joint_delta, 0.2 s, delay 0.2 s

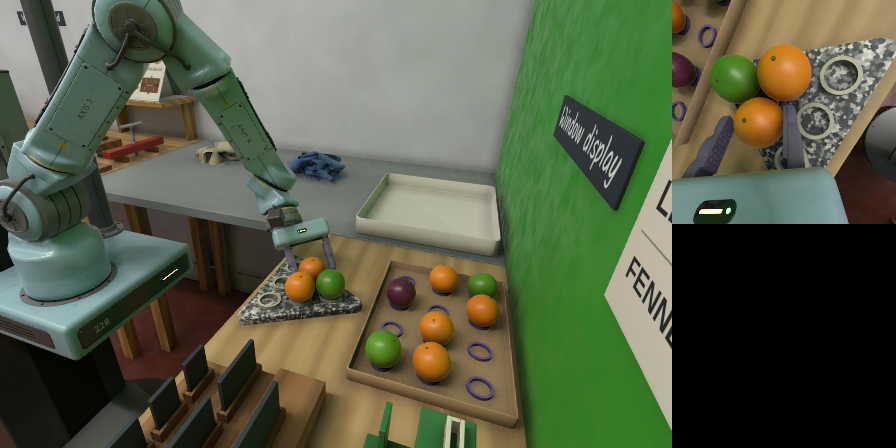R joints -6 37 28 123 -108 68 -40, 528 102 41, 51 -49 -71, -78 -61 -13, 58. Torso joints 474. Base. Camera 773 -408 426, -29 85 -45, 94 33 2

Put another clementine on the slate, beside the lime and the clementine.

R501484505507512499492500 B500500500
